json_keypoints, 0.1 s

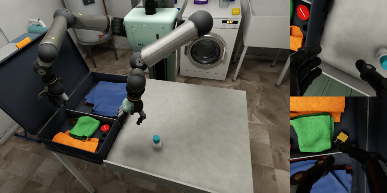R 640 -330 201, 0 -7 -100, -3 -100 7, 52, tips 0 -16 145, 23 8 146, 0 54 146, -23 49 146. L 643 61 175, 14 -22 -96, -29 92 -26, 61, tips 0 40 145, 23 -38 147, 0 -39 146, -23 -38 147. Base. Camera 1099 368 853, -65 -30 -70, -32 94 -10
{"right": {"points": [640.3, -321.7, 320.4, 641.0, -293.8, 198.3, 639.0, -365.7, 203.1], "thumb": [0.0, -16.1, 144.8], "index": [23.0, 7.5, 146.4], "middle": [0.0, 53.7, 146.1], "ring": [-23.0, 49.5, 146.3]}, "left": {"points": [626.3, 87.8, 290.3, 631.9, 98.1, 164.2, 654.9, 23.6, 185.0], "thumb": [0.0, 39.8, 145.2], "index": [23.0, -38.0, 146.6], "middle": [0.0, -38.5, 146.4], "ring": [-23.0, -37.7, 146.7]}, "base": [0.0, 0.0, 0.000]}

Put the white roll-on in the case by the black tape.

{"right": {"points": [640.0, -321.7, 320.5, 640.7, -293.8, 198.3, 638.7, -365.8, 203.2], "thumb": [0.0, -15.4, 145.0], "index": [23.0, 7.4, 146.5], "middle": [0.0, 54.1, 146.1], "ring": [-23.0, 49.8, 146.6]}, "left": {"points": [622.6, 114.5, 289.9, 634.0, 124.9, 164.3, 644.7, 47.9, 184.5], "thumb": [0.0, 39.4, 145.2], "index": [23.0, -38.4, 146.6], "middle": [0.0, -39.0, 146.4], "ring": [-23.0, -38.8, 146.7]}}
